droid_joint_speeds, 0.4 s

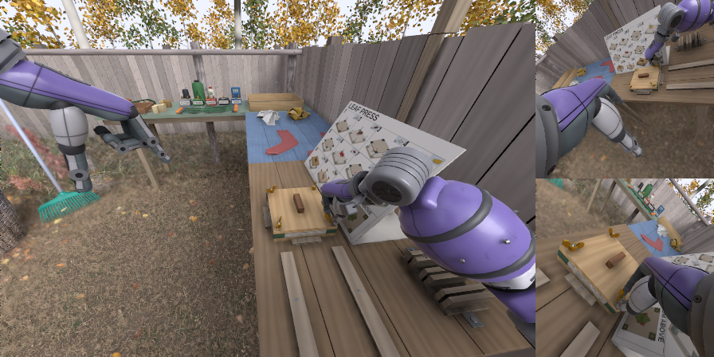R joints 75 43 -35 122 44 -92 27, 521 -167 62, 4 -10 -99, 94 35 0, 4, tips 15 32 125, 16 59 127, 7 45 63, -10 43 55. L joints 105 59 -27 120 98 -100 15, 424 207 270, 0 0 -100, -72 69 0, 63, tips 15 7 124, 15 -99 126, 6 -44 74, -10 -40 66. Torso joints 354. Base. Head 0 35. Camera 196 0 410, 82 0 -57, 0 -100 0

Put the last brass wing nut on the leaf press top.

[0.00, 0.00, 0.00, 0.00, 0.00, 0.00, 0.00, 0.90, -0.002, -0.012, 0.001, 0.000, 0.014, 0.001, 0.000, 0.000, 0.000, 0.000, 0.000, 0.000, 0.00, 0.00, 0.00, 0.00, 0.00, 0.00, 0.00, 0.58, 0.001, -0.033, 0.000, 0.001, 0.029, -0.001, 0.000, 0.000, 0.000, 0.000, 0.000, 0.000, 0.000, 0.000, 0.000, 0.000, 0.00, 0.00]
